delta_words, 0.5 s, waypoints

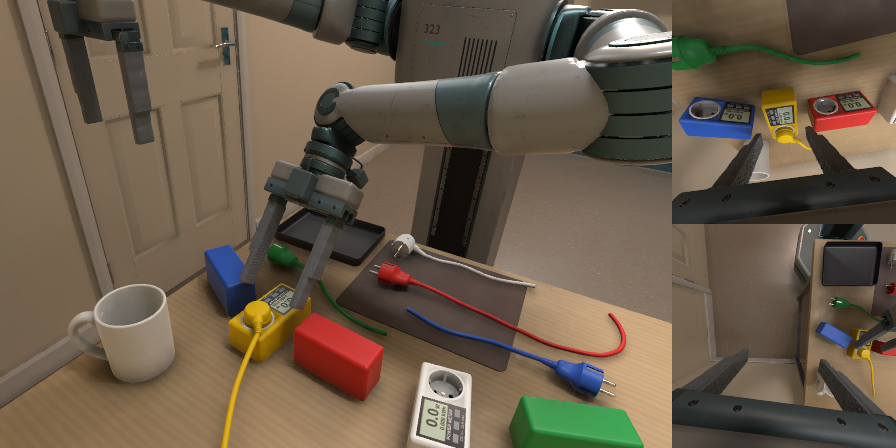R -311 184 595, 0 100 0, 80 0 -59, 128. L -67 354 448, -34 79 -51, 83 0 -56, 78. Camera 434, 3 49 87, 100 -5 0

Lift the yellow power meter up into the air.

R right 0 tipaway 0 L left 5 down 56 near 11 tipleft 1
